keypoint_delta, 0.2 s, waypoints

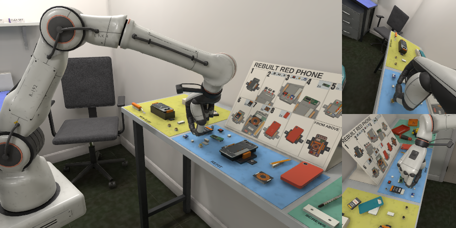R 79 398 845, -1 100 0, -22 0 97, 0, tips 24 55 155, 26 78 157, 9 63 94, -14 59 84, -31 58 76. Camera 433, -1 35 93, 100 2 0

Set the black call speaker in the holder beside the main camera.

R523490491499499500506499501t500503498i501497498m500500500r500500500l501500500
